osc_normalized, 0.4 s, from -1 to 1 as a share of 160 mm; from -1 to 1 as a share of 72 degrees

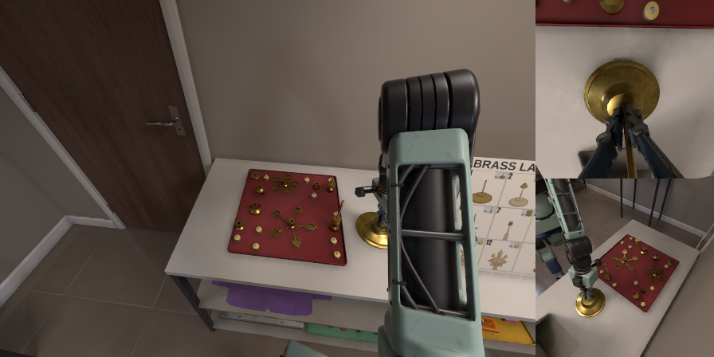R 582 -29 68, 14 -22 -97, 86 50 2, 8. Camera -2 166 727, 66 27 -70, 38 -93 0

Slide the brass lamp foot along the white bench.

[-0.157, -0.044, -0.008, 0.000, 0.000, 0.000, 1.00]
